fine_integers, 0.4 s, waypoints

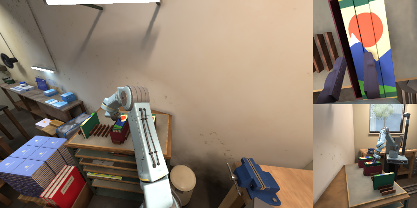R 635 -291 167, 20 -37 -91, -88 -48 0, 30. Camera -6 112 736, 51 -68 -52, -80 -59 0
63548,-29147,16670,24676,-14586,5431,2963

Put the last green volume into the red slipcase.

67511,-26239,18751,24733,-14528,5510,4363
